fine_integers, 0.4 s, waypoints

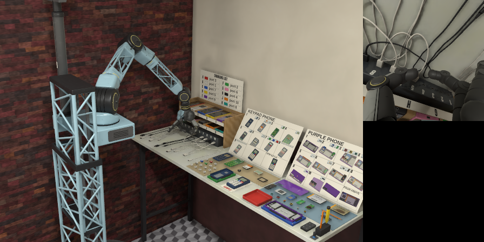R 757 210 54, 17 5 -98, -50 87 -4, 21, tips 0 -24 158, 30 125 157, 0 20 160, -30 125 156. Camera -783 -1841 1063, 55 76 -34, 81 -58 1
75653,21044,5375,-7651,28651,96,2111,0,-2393,15800,3034,12484,15679,0,2049,15993,-3034,12512,15649

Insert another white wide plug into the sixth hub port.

72105,19776,6189,-17067,24678,-717,2070,0,-2393,15807,3034,12507,15719,0,2064,15985,-3034,12509,15649
